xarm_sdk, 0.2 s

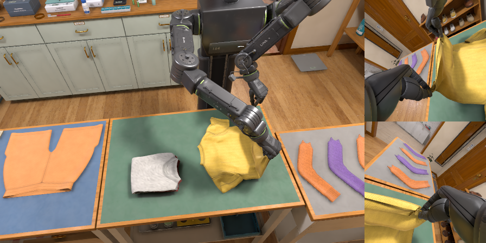R 635 42 930, 0 0 -100, 46 89 0, 0, tips 12 33 105, 14 45 106, 6 38 53, -9 36 47, -18 35 43. L 396 59 947, 0 0 -100, -81 -59 0, 0, tips 12 -33 105, 14 -45 106, 5 -38 53, -9 -36 47, -18 -35 43. Base. Camera 1080 -286 1695, -64 3 -77, 9 99 -4
right.set_servo_cartesian([635.2, 42.2, 929.5, 179.9, -0.2, 152.4])
right.set_gripper_position(0)
right.move_thumb(12.3, 33.1, 105.4)
right.move_index(13.7, 44.6, 105.9)
right.move_middle(5.5, 38.0, 52.9)
right.move_ring(-8.5, 35.9, 46.8)
right.move_little(-18.1, 34.6, 42.9)
left.set_servo_cartesian([396.4, 59.5, 946.8, 179.9, 0.2, -53.9])
left.set_gripper_position(0)
left.move_thumb(12.4, -33.4, 105.3)
left.move_index(13.8, -45.0, 106.0)
left.move_middle(5.4, -38.0, 52.6)
left.move_ring(-8.5, -36.3, 47.1)
left.move_little(-18.5, -35.4, 42.7)
base.move(0.0, 0.0, 0.0)

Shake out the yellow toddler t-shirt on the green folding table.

right.set_servo_cartesian([634.5, 42.3, 902.7, 179.9, -0.1, 152.4])
right.move_thumb(14.6, 55.7, 95.9)
right.move_index(18.0, 23.4, 95.8)
right.move_middle(5.5, 37.2, 53.5)
right.move_ring(-9.0, 35.4, 47.2)
right.move_little(-17.6, 34.2, 43.3)
left.set_servo_cartesian([396.2, 59.9, 920.3, 179.9, 0.2, -53.9])
left.move_thumb(15.0, -55.1, 96.2)
left.move_index(17.7, -23.4, 96.5)
left.move_middle(5.4, -37.5, 52.8)
left.move_ring(-9.0, -35.8, 46.6)
left.move_little(-18.2, -35.4, 42.6)
base.move(0.0, -0.1, 0.0)
